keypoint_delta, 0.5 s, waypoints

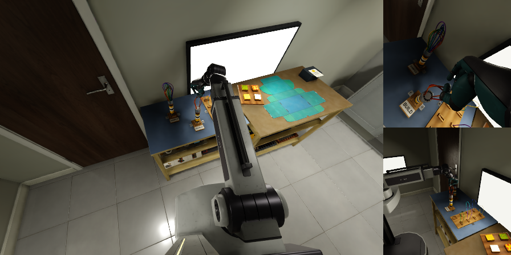R 32 615 635, 1 100 -5, -61 5 79, 0, tips 17 37 101, 19 62 104, 7 36 86, -9 31 78, -19 32 70. Base. Camera 892, 0 84 55, 100 0 0

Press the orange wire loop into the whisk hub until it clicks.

R500514500504499494496499505t501490509i500500500m500500499r500500499l500500501 B500500500
